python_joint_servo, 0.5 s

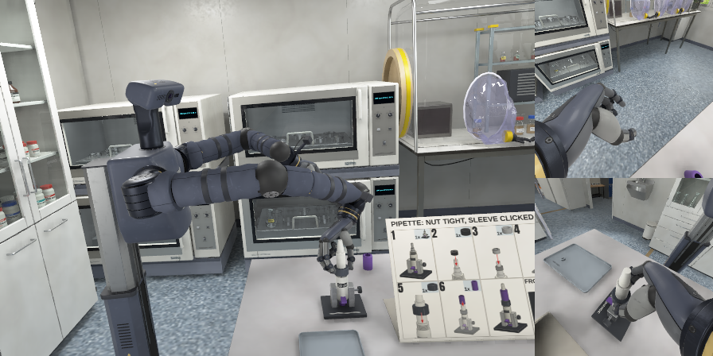R joints 97 10 -128 50 -68 112 30, 571 -255 1029, 8 -47 -88, -98 -18 0, 36, tips 15 20 125, 24 71 125, 6 71 125, -10 43 56, -22 42 51. L joints 97 37 -95 110 46 -98 150, 610 169 1143, 53 -22 -82, -38 -92 0, 32, tips 15 -14 125, 15 -79 126, 6 -44 74, -9 -41 66, -21 -39 59. Torso joints 775. Base. Camera 358 -1232 1554, 3 97 -25, 100 -6 -8
right.servo_j([1.687, 0.179, -2.234, 0.865, -1.186, 1.957, 0.531])
right.gripper.move(0.036)
right.move_thumb(0.015, 0.020, 0.125)
right.move_index(0.024, 0.071, 0.125)
right.move_middle(0.006, 0.071, 0.125)
right.move_ring(-0.010, 0.043, 0.056)
right.move_little(-0.022, 0.042, 0.051)
left.servo_j([1.685, 0.650, -1.653, 1.920, 0.809, -1.707, 2.611])
left.gripper.move(0.032)
left.move_thumb(0.015, -0.014, 0.125)
left.move_index(0.015, -0.079, 0.126)
left.move_middle(0.006, -0.044, 0.074)
left.move_ring(-0.009, -0.041, 0.066)
left.move_little(-0.021, -0.039, 0.059)
torso.move(0.775)
base.move(0.000, 0.000, 0.000)

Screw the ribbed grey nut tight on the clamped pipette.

right.servo_j([1.892, 0.379, -2.307, 1.624, -1.696, 1.632, 0.195])
right.gripper.move(0.048)
right.move_thumb(0.015, 0.014, 0.125)
right.move_index(0.024, 0.078, 0.125)
right.move_middle(0.006, 0.078, 0.125)
right.move_ring(-0.010, 0.041, 0.062)
right.move_little(-0.021, 0.039, 0.056)
left.servo_j([1.682, 0.647, -1.655, 1.919, 0.807, -1.707, 2.613])
left.move_little(-0.021, -0.040, 0.058)
torso.move(0.777)
